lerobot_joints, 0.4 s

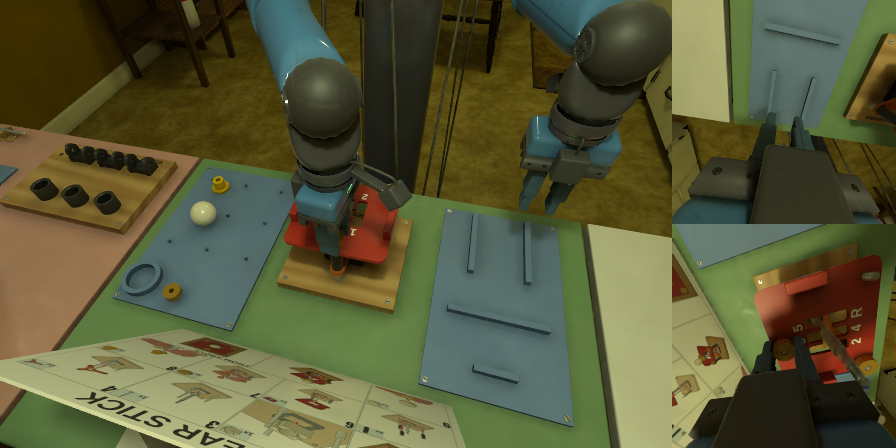R joints -32 10 82 0 -92 127, 432 7 128, 0 0 -100, -100 9 0, 29. L joints 15 -18 115 0 -96 -15, 312 276 147, 0 0 -100, -1 -100 0, 24. Torso joints 830. Base. Camera 738 123 558, -59 -22 -77, -28 96 -6
{"right_j1.pos": -32.2, "right_j2.pos": 9.8, "right_j3.pos": 82.3, "right_j4.pos": 0.0, "right_j5.pos": -92.2, "right_j6.pos": 127.5, "right_grip.pos": 30, "left_j1.pos": 14.6, "left_j2.pos": -18.4, "left_j3.pos": 114.6, "left_j4.pos": 0.0, "left_j5.pos": -96.3, "left_j6.pos": -15.1, "left_grip.pos": 25, "t1.pos": 830.4, "forward.pos": 0.0, "left.pos": 0.0, "turn_left.pos": 0.0}

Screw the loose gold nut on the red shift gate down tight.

{"right_j1.pos": -32.2, "right_j2.pos": 9.6, "right_j3.pos": 82.4, "right_j4.pos": -0.3, "right_j5.pos": -91.9, "right_j6.pos": 155.1, "right_grip.pos": 41, "left_j1.pos": 14.5, "left_j2.pos": -18.4, "left_j3.pos": 114.6, "left_j4.pos": 0.0, "left_j5.pos": -96.3, "left_j6.pos": -15.0, "left_grip.pos": 25, "t1.pos": 830.4, "forward.pos": -0.1, "left.pos": -0.1, "turn_left.pos": 0.0}
